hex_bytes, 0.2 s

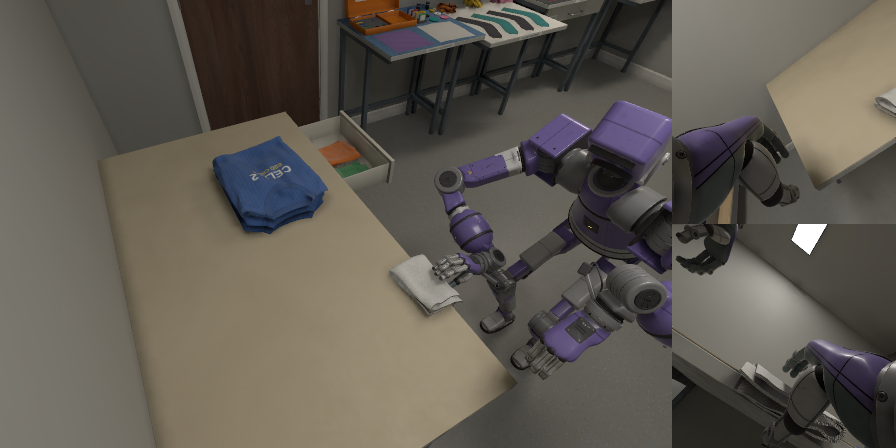R 314 896 620, -84 28 -46, -25 -96 -13, 83, tips 15 -3 124, 21 96 125, 4 96 126, -13 96 122. L 445 764 349, 0 100 -1, 88 0 48, 41, tips 15 -19 124, 21 -74 125, 4 -75 125, -13 -75 122. Base. Camera 1697, 1 73 69, 100 -2 0

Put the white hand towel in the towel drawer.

80180E83C800800800223800800800800800800800800800800800800800800800800800800924800800800800800800800800800800800800800800800
